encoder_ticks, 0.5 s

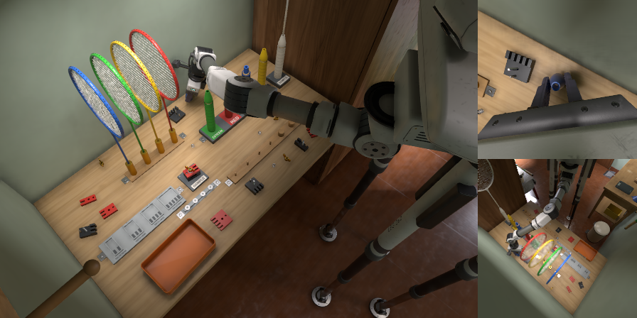R joints 5 88 119 57 97 60 101, 872 -314 39, 34 6 -94, 17 -99 0, 28. Torso joints 657. Base. Camera 455 554 1092, 12 -51 -85, -97 -23 0
2106,3054,3399,2692,3146,2727,3200,28,657,0,0,2048

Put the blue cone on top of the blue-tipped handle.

2052,3177,3360,2874,3119,2803,3120,25,657,0,0,2048
